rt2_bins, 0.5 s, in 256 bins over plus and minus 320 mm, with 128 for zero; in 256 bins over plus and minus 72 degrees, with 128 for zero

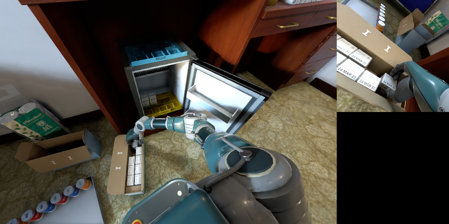R 536 -33 142, -4 -8 -100, 44 90 -9, 33, tips 15 26 124, 24 77 126, 6 71 125, -10 40 66, -22 39 59. Base. Head -32 52. Camera 116 -41 939, 52 -33 -79, -53 -85 0

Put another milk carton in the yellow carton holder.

0 128 128 129 155 115 126 163 128 126 128 128 127 128 128 128 128 128 128 128 128 128 128 128 128 128 128 128
